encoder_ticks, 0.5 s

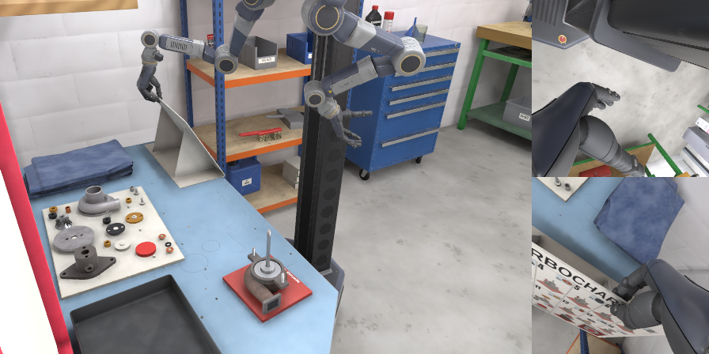R joints 55 33 -38 76 23 -95 -22, 430 -406 249, -49 -4 -87, 87 8 -49, 0, tips 15 40 124, 25 52 126, 7 52 125, -10 43 56, -22 42 51. L joints -17 -63 -17 120 0 -103 0, -148 185 270, -91 39 -14, -2 29 96, 96, tips 15 12 123, 21 -106 124, 4 -106 125, -13 -107 122, -28 -104 102. Torso joints 796. Base. Camera 786 1285 869, -39 -77 -50, -90 44 3
2678,2424,1616,2916,2313,962,1794,0,15,40,124,25,52,126,7,52,125,-10,43,56,-22,42,51,1853,1335,1853,3410,2042,877,2051,96,15,12,123,21,-106,124,4,-106,125,-13,-107,122,-28,-104,102,796,0,0,2048

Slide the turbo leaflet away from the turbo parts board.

2704,2536,1663,2729,2353,1020,1665,0,20,76,103,17,29,114,5,38,117,-10,43,55,-22,42,51,1854,1336,1852,3410,2042,876,2051,96,15,12,123,21,-106,124,4,-106,125,-13,-107,122,-28,-104,102,796,0,0,2048
